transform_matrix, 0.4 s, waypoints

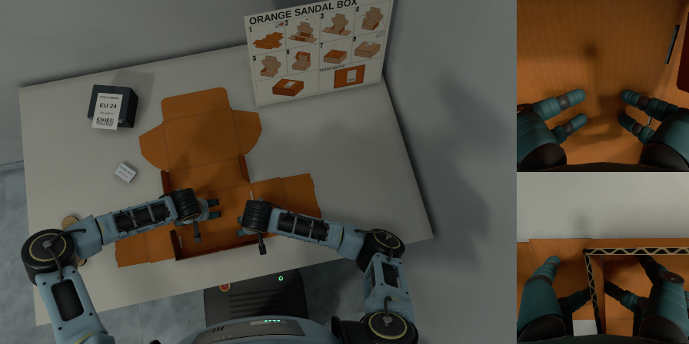R 339 -44 22, 0 0 -100, -9 100 0, 108, tips 19 -66 131, 19 58 132, -19 7 121, -19 -7 121. L 392 127 0, 0 0 -100, -8 100 0, 40, tips 19 28 113, 19 -28 113, -19 -29 113, -19 28 113. Base. Camera 251 -38 1118, 22 -3 -98, -13 -99 0
right matrix: -0.996 -0.086 -0.001 0.339 -0.086 0.996 0.003 -0.044 0.001 0.003 -1.000 0.022; gripper: 0.108; thumb: 0.019 -0.066 0.131; index: 0.019 0.058 0.132; middle: -0.019 0.007 0.121; ring: -0.019 -0.007 0.121
left matrix: -0.997 -0.082 0.002 0.392 -0.082 0.997 0.001 0.127 -0.002 0.001 -1.000 0.000; gripper: 0.040; thumb: 0.019 0.028 0.113; index: 0.019 -0.028 0.113; middle: -0.019 -0.029 0.113; ring: -0.019 0.028 0.113
base: 0.000 0.000 0.000

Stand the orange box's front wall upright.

right matrix: -0.996 -0.086 -0.001 0.342 -0.086 0.996 0.003 -0.045 0.001 0.003 -1.000 0.006; gripper: 0.111; index: 0.019 0.061 0.132; middle: -0.019 -0.004 0.115; ring: -0.019 0.004 0.115
left matrix: -0.997 -0.083 0.001 0.402 -0.083 0.997 0.000 0.156 -0.001 -0.001 -1.000 0.045; gripper: 0.045; thumb: 0.019 0.030 0.114; index: 0.019 -0.031 0.114; middle: -0.019 -0.031 0.114; ring: -0.019 0.030 0.114
